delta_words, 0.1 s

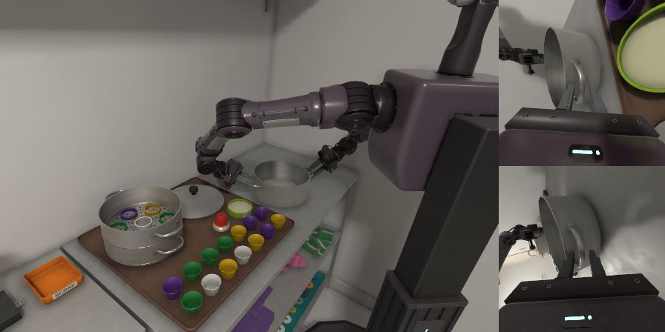R 311 596 1144, -78 53 -33, 49 85 20, 28. L 32 594 1026, 79 52 32, -48 85 -21, 28. Base. Camera 676, 3 45 89, 100 -6 0

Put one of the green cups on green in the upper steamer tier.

R right 1 up 1 tipaway 0 L up 1 tipaway 0 B500500500
